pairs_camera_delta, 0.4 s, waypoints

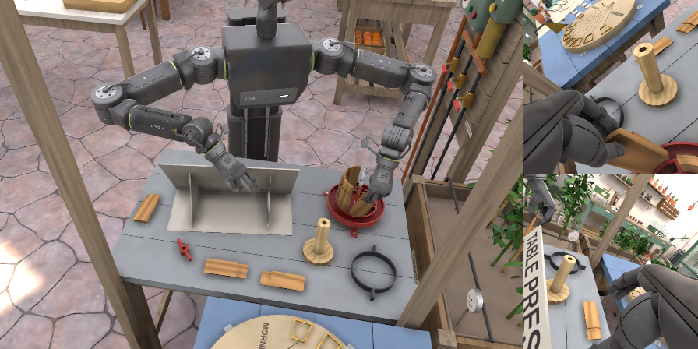R -51 31 1152, 26 70 67, 71 33 -62, 69, tips 13 -1 105, 20 81 106, 5 80 105, -8 33 56, -18 32 50. L 330 69 1248, -13 58 80, 23 -77 60, 2, tips 12 -32 105, 19 -47 105, 5 -47 106, -9 -36 47, -18 -35 43. Base. Camera 1837, 3 -72 -69

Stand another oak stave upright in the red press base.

R: position x=+0 y=+0 z=+0 grip=+1 thumb thumb_x=+0 thumb_y=+0 thumb_z=+0 index index_x=+0 index_y=+0 index_z=+0 middle middle_x=+0 middle_y=+1 middle_z=+0 ring ring_x=+0 ring_y=+0 ring_z=+0 little little_x=+0 little_y=+0 little_z=+0 | L: position x=+1 y=-9 z=+18 rotation rx=-1.9 ry=+2.4 rz=+0.7 grip=-2 thumb thumb_x=+0 thumb_y=-18 thumb_z=-7 index index_x=-2 index_y=+9 index_z=-4 middle middle_x=+0 middle_y=+9 middle_z=-4 ring ring_x=+1 ring_y=+1 ring_z=+1 little little_x=+1 little_y=+1 little_z=+1 | base forward=+0 left=+0 turn_left=+0.0
